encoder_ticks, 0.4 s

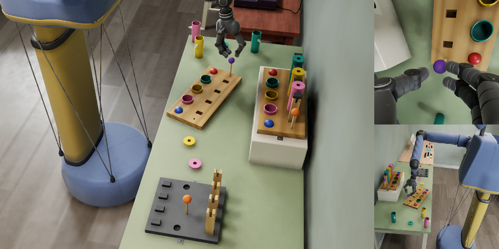R joints 91 4 -113 102 -71 -16 21, 670 130 168, 22 -5 -97, -95 23 -22, 25, tips 0 -25 176, 15 24 178, -15 22 177. Torso joints 871. Base. Camera 946 -1529 1353, -20 68 -70, 96 29 1
3080,2097,760,3208,1235,1862,2289,25,0,-25,176,15,24,178,-15,22,177,871,0,0,2048

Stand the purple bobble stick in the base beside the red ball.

3091,2092,742,3210,1252,1867,2296,19,0,-21,177,15,20,178,-15,19,178,874,0,0,2048
